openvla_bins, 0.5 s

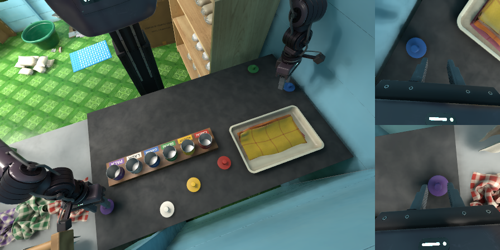R -310 292 597, 15 66 74, -96 27 -4, 40. L 421 -182 728, 26 54 80, -66 70 -26, 39. Base. Camera 693, -8 -42 -91

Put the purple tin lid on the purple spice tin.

128 128 128 128 128 128 92 166 116 144 126 122 112 91 128 128 128
